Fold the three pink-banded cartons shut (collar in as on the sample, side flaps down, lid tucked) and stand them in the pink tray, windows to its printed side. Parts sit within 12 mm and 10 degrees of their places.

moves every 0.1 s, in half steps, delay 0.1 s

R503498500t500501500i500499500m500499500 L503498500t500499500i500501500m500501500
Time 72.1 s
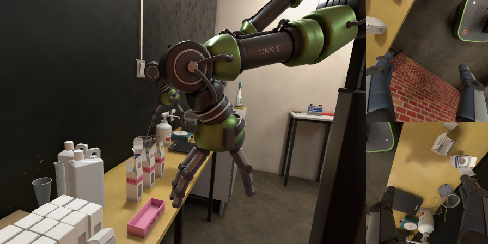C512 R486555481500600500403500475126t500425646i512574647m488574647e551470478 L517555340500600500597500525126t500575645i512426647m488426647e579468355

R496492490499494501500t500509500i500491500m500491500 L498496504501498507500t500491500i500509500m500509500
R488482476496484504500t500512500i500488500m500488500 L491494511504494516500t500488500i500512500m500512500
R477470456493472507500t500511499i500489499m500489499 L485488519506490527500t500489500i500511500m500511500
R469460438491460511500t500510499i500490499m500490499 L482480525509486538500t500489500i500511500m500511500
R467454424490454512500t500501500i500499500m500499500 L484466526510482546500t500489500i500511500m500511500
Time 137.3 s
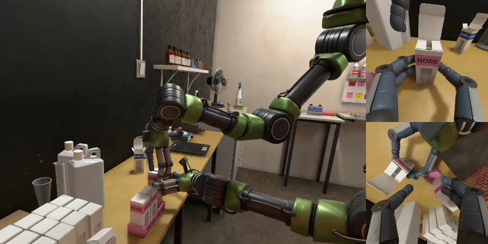C512 R481576403500600500556500417052t500465646i512534647m488534647e571537417 L482594420409526531532500595036t500526645i512473646m488473647e597565336

R448514585501448501500t500503499i500497499m500498499 L501500501
R483510596500448503500t500505499i500496499m500496499
R519496584500448503500t500505500i500495500m500495500
R541478563500448503500t500504500i500496500m500496500
R549470534499448501500t500504500i500496500m500496500
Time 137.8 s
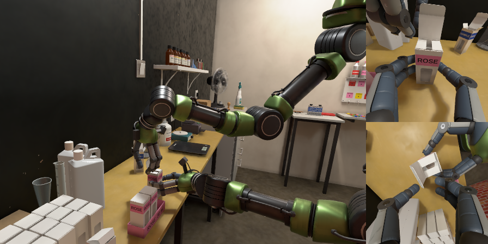C512 R472578417500600500581500441029t500477645i512523646m488523646e570538425 L482595420409526531532500595036t500526645i512473647m488473647e597565336

R549472514500452500500t500501500i500499500m500499500
R547484500500464500500t500504499i500497499m500497499
R543496493t500504500i500496500m500496500
R536504491
R526506492i500497501m500497501
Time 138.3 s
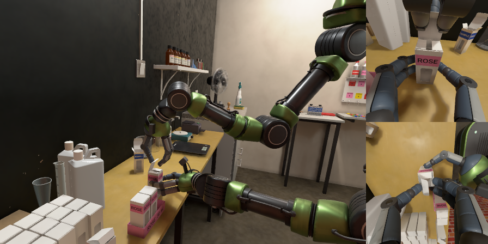C512 R481574420499600500594501467019t500482645i512518646m488519646e579546429 L482595420409526531532500595036t500526645i512473646m488473647e597565336

R513506496t500501500i500499500m500499500
R503506500t500505499i500497499m500497499
R497506503t500501500i500499500m500499500
R493508504t500503499i500497499m500497499
R493506504503500506500t500497501i500500501m500500501
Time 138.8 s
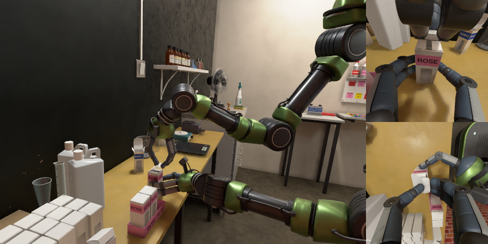C512 R484575419500600500595500468011t500486645i512515646m488515646e581548429 L482595420409526531532500595036t500526645i512473647m488473647e597565336

R494506503504500513500
R496506501507500519500
R499508501508500523500
R500508500507500521500
R503510500507500519500
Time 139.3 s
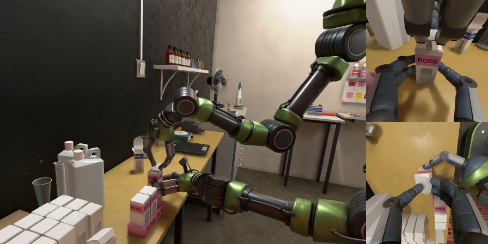C512 R482577420492600503594509468014t500484645i512515647m488515647e584550429 L482595420409526531532500595036t500526645i512473647m488473647e597565336

R503506500504500513500
hold
hold
hold
hold
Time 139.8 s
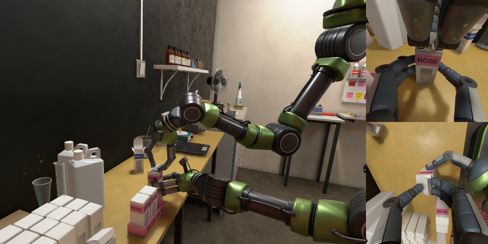C512 R482578420484598506593517468014t500484645i512515647m488515647e588552429 L482595420409526531532500595036t500526645i512473647m488473647e597565336

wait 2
R503502500
R504506499500500503500
R504508499
R504508499501500504500
hold
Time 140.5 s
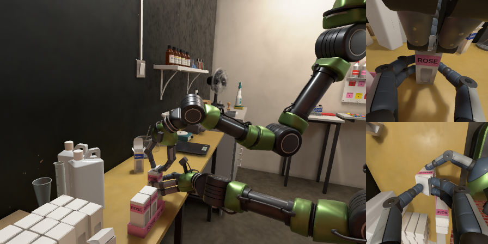C512 R482579420482598506593518468014t500484645i512515647m488515647e589553429 L482595420409526531532500595036t500526645i512473647m488473647e597565336

R503504500
R501502501500500497500
R499500501497500494500
R499500501497500491500
R499500501497500491500i500500499
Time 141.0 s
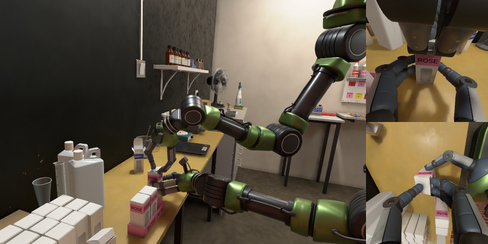C512 R482580420483598506593518468014t500484645i512515647m488515647e589553429 L482595420409526531532500595036t500526645i512473647m488473647e597565336

R501500501497500491500
R504500499497500491500 L503498500
Rm500499499
hold
R503498500
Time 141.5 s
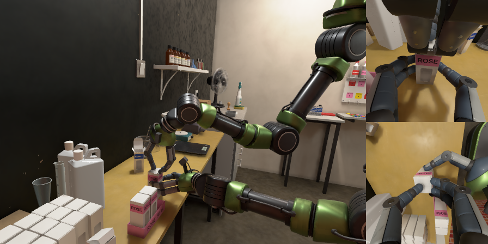C512 R482580420489599504594512468014t500484645i512515646m488515646e586551429 L482595420409526531532500595036t500526645i512473647m488473647e597565336

Rm500501500
hold
hold
R499494501497500494500t500491500i500509500m500509500 Lt500498499i500503499m500503499
R494490503495500489500t500484500i500516500m500516500 L503498500t500501500i500501500m500501500
R489488505495500483500 L507498499t500501500i500498500m500498500
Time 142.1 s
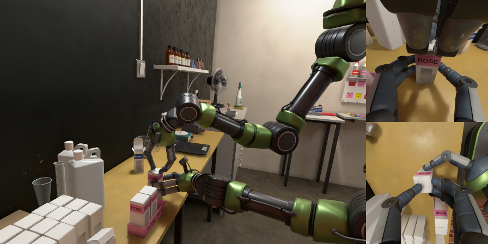C512 R482580420490599503594510468023t500479646i512519646m488519646e586551429 L482594420409526531532500595036t500527645i512473646m488473646e597565336

R486494505493500481500 L514496495t500502500i500497500m500497500
R489506505495500486500 L531490490t500503500i500495500m500495500
R494520503 L553484483t500508500i500492500m500492500
R499536501 L575478481t500509500i500493500m500493500
R503544500t500504500i500496500m500496500 L587476487i500495500m500495500
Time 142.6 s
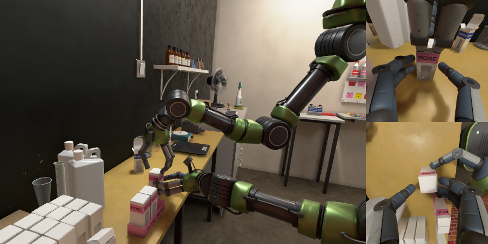C512 R480581421500600500595500468046t500468645i512531646m488531646e579547430 L487593418409526531532500595049t500533645i512467647m488467647e600565334

R503536500t500505500 L583478512
Rt500505500i500496500m500496500 L568484540
Rt500505500i500496500m500496500 L548490556
R501500501t500505500i500496500m500496500 L532496555
R501478501t500501500i500500501m500500501 L520496539
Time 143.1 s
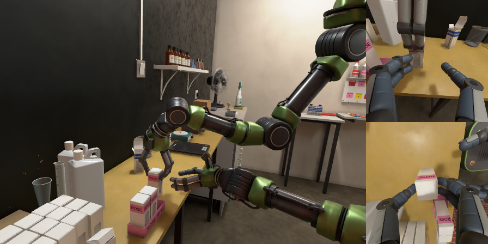C512 R480586421500600500595500468036t500473646i512527646m488527646e580547430 L501590423408526531532500595057t500538645i512464647m488464647e606564327

R501456499t500504499i500498500m500498500
R503436489t500505498i500496499m500496499
R505430473t500506498i500494498m500494498 L503498503
R507444444
R509464417i500495499
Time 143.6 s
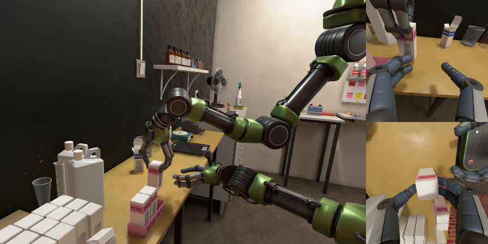C512 R480577419500600500595500468034t500475645i512526646m488526646e579546429 L503590426408526531532500595057t500538645i512464647m488464647e604564328

R513484400
R514494399
R512500417
R512502439
R508502465
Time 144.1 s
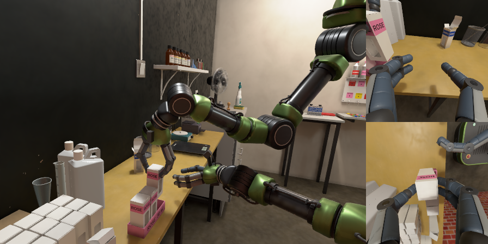C512 R482575401500600500595500468034t500475645i512526646m488526646e577544422 L502590426408526531532500595057t500538645i512464647m488464647e604564328

hold
hold
hold
hold
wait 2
R502514496500500497500
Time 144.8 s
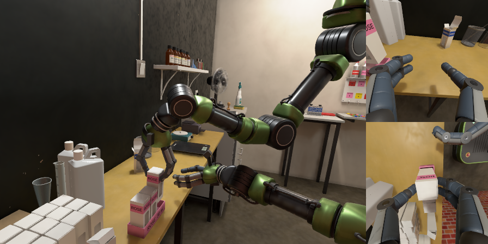C512 R482575398500600500595500468034t500475645i512526646m488526646e577544420 L502590426409526531532500595057t500538645i512464647m488464647e604564328

R500532494
R499548493
R502552496
R501546499
R503534500500500500500
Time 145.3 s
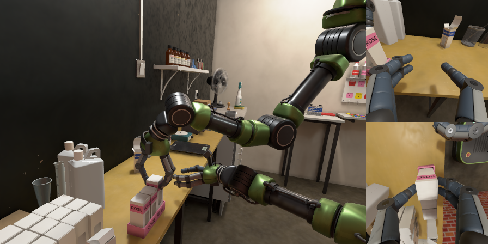C512 R482582397502600500595498468034t500475645i512526646m488526646e578544419 L502590426409526531532500595057t500538645i512464647m488464647e604564328

R503520500
hold
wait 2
Rt500503500i500498500m500498500
Rt500501500i500500501m500500501
Rt500499500i500502500m500502500
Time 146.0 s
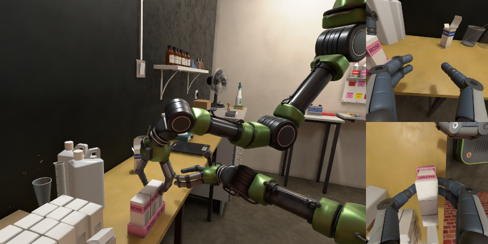C512 R482585397502600500595499468034t500474645i512526646m488526646e578544420 L502590426409526531532500595057t500538645i512464647m488464647e604564328

Rt500497500i500503500m500503500
Rt500496500i500504500m500504500
Rt500495500i500504500m500504500
R501498501t500496500
Rt500497500
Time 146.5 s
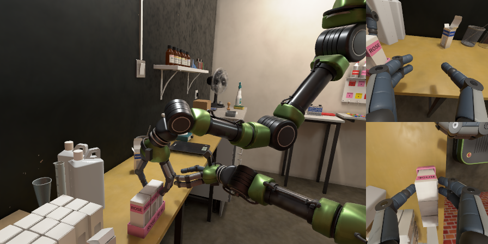C512 R482586397502600500595498468043t500470645i512530647m488530647e578544420 L502590426409526531532500595057t500538645i512464647m488464647e604564328

hold
hold
R503484500t500493500i500506500m500506500
R503462500
R503434500t500495500m500505500
R501416501
